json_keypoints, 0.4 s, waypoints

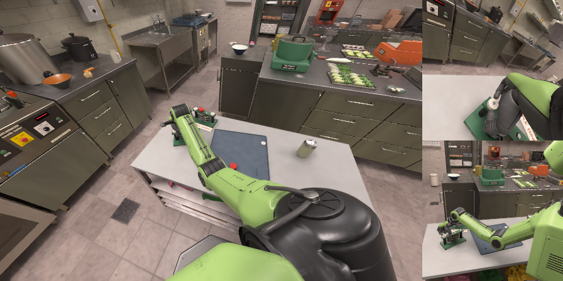R 702 -126 75, 0 5 -100, 100 -1 0, 17, tips 17 24 107, 17 70 107, 6 44 74, -10 41 65. Head -28 49. Camera 119 -37 633, 58 -31 -75, -48 -88 0
{"arm": {"points": [701.9, -132.9, 194.5, 683.0, -126.3, 74.7, 720.5, -126.6, 74.6], "thumb": [17.0, 24.1, 106.6], "index": [17.0, 69.5, 107.4], "middle": [6.1, 43.7, 74.0], "ring": [-10.3, 40.7, 65.5]}, "head": [-0.495, 0.847]}

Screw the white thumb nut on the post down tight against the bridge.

{"arm": {"points": [694.6, -104.5, 192.8, 686.3, -133.8, 75.3, 721.2, -120.5, 75.4], "thumb": [17.0, 24.2, 106.6], "index": [16.9, 69.4, 107.4], "middle": [6.1, 43.9, 73.6], "ring": [-10.3, 40.7, 65.6]}}
